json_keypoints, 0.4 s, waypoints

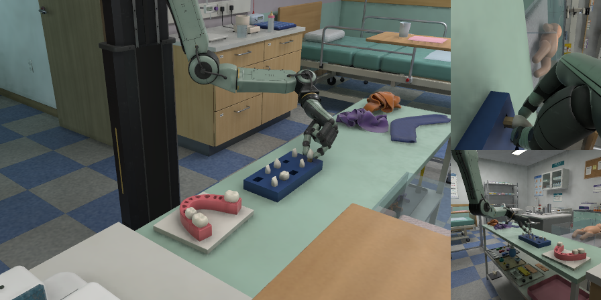R 541 154 61, 9 -74 -66, 99 9 4, 5, tips 19 38 149, 22 72 151, 8 54 78, -13 50 70. Camera 1185 -882 605, -64 65 -41, 71 70 0
{"arm": {"points": [529.8, 243.1, 140.5, 528.6, 152.6, 60.6, 553.7, 154.9, 61.6], "thumb": [19.1, 38.5, 148.8], "index": [21.6, 72.1, 150.7], "middle": [8.5, 53.5, 78.2], "ring": [-13.3, 50.3, 69.7]}}

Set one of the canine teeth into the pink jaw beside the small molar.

{"arm": {"points": [529.6, 243.0, 173.1, 530.8, 152.7, 93.5, 550.7, 154.5, 94.2], "thumb": [20.1, 44.5, 147.5], "index": [22.4, 66.0, 149.2], "middle": [8.5, 53.4, 79.3], "ring": [-13.3, 49.8, 70.1]}}
